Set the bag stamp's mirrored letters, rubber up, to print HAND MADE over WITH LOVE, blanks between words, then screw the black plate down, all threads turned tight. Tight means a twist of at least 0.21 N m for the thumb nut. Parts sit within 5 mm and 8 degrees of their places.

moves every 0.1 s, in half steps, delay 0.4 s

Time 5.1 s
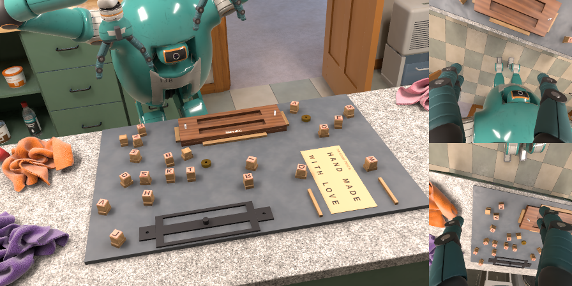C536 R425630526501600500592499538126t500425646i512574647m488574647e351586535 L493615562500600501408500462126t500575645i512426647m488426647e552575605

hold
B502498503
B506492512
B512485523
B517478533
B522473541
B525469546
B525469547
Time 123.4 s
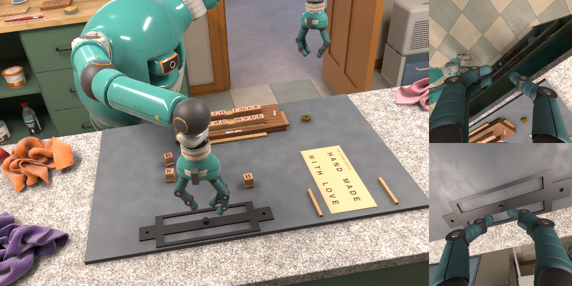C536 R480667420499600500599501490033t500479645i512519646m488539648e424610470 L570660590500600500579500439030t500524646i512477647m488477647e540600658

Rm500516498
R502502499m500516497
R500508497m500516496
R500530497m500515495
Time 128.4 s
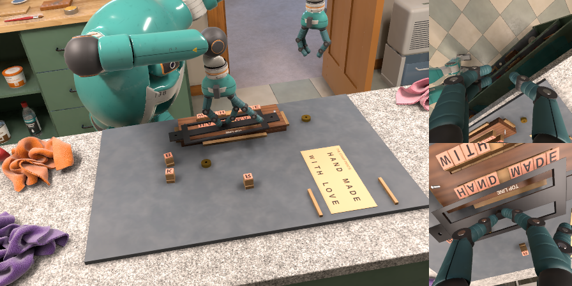C536 R493661497504600501599496487052t500487646i512509648m488602630e418595472 L570660590500600500579500439030t500524646i512477647m488477647e540600658

hold
R501500504502500499500
hold
hold
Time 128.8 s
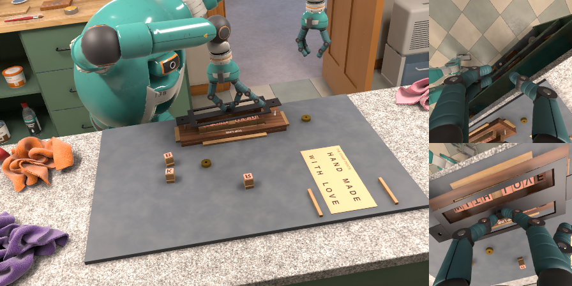C536 R496662516506600501599495486052t500487646i512509648m488602630e428592478 L570660590500600500579500439030t500524646i512477647m488477647e540601658

R502502499500502503500
R504506499499502506500
R507516500499502508500
R507522500500504507500
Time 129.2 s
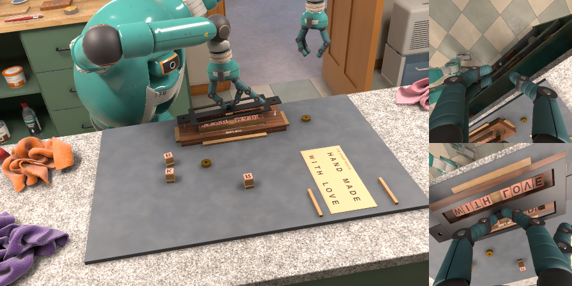C536 R497662516506600502599494486052t500487646i512509648m488602630e428592478 L570660590500600500579500439030t500524646i512477647m488477647e540601658

R503516500501502504500
hold
hold
hold
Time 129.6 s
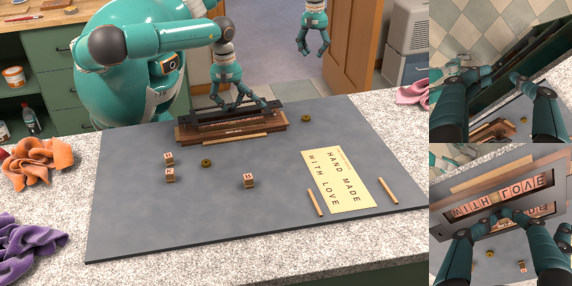C536 R498665516501600501599499484052t500487646i512509648m488602630e432594479 L570660590500600500579500439030t500524646i512477647m488477647e540601658

R500502500
R500506500499500498500
R498506501
R500504500
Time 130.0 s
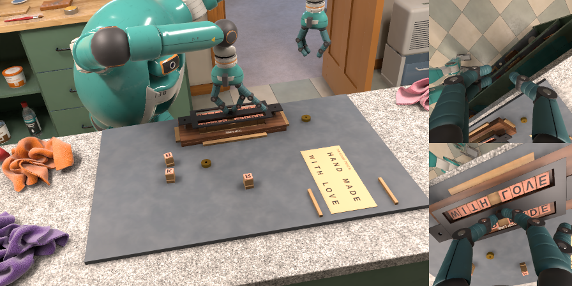C536 R498665516501600501599500484052t500487646i512509648m488602630e432594479 L570660590500600500579500439030t500524646i512477647m488477647e540601658

R500504497
R500504497
R500504500
R498502501
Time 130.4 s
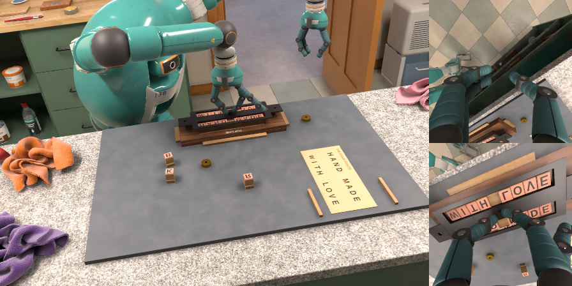C536 R497666516501600501599499484052t500487646i512509648m488602630e432594479 L570660590500600500579500439030t500524646i512477647m488477647e540601658

R500502503
R500502503
R501502502
R502502499
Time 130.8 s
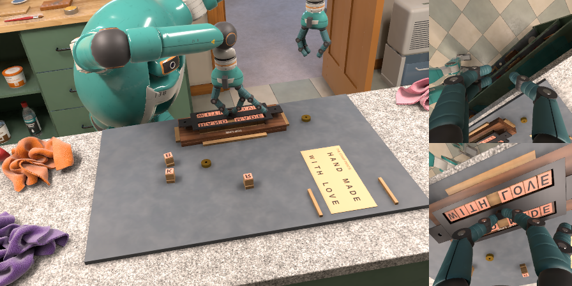C536 R497667516501600501599499484052t500487646i512510648m488602630e432595479 L570660590500600500579500439030t500524646i512477647m488477647e540601658

R500502497
Rt500501499i500497498m500503497
Rt500502499i500496497
Rt500503499
